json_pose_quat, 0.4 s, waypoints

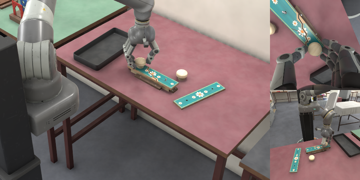R 640 87 869, 0 0 -100, -78 63 0, 45, tips 0 -35 176, 30 31 178, 0 32 178, -30 30 178. Base. Camera -555 -960 1988, 58 52 -63, 69 -73 3
{"arm": {"position": [0.640, 0.087, 0.869], "rotation": [0.000, 0.432, -0.902, 0.000], "gripper": 0.045, "thumb": [0.000, -0.035, 0.176], "index": [0.030, 0.031, 0.178], "middle": [0.000, 0.032, 0.178], "ring": [-0.030, 0.030, 0.178]}, "base": [0.000, 0.000, 0.000]}

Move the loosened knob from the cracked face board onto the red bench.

{"arm": {"position": [0.641, 0.086, 0.870], "rotation": [0.001, 0.668, -0.744, 0.000], "gripper": 0.027, "thumb": [0.000, -0.014, 0.170], "index": [0.030, 0.022, 0.176], "middle": [0.000, 0.022, 0.176], "ring": [-0.030, 0.022, 0.176]}}
